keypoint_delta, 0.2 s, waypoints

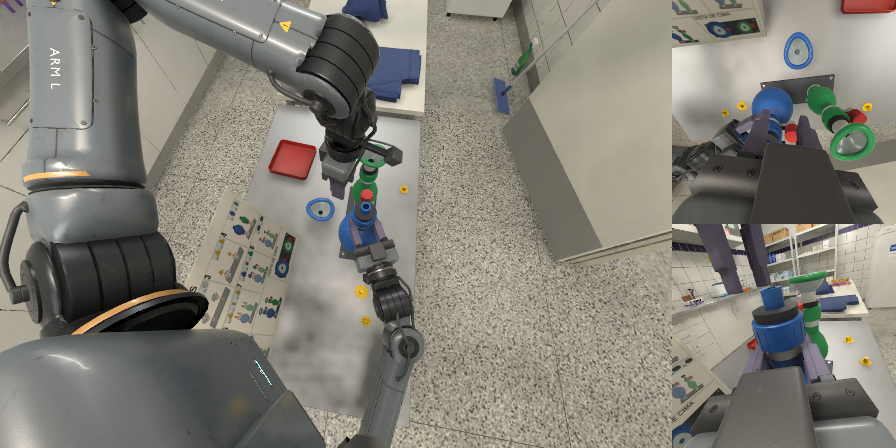R 67 553 241, -27 0 96, 96 0 27, 47. L 16 466 290, 0 100 1, 45 -1 89, 40. Base. Head 49 67. Camera 1506, 0 92 39, 100 0 0

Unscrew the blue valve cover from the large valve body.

R500499500510503502491503497 L533467469529500466470499531 B500500500 E499500
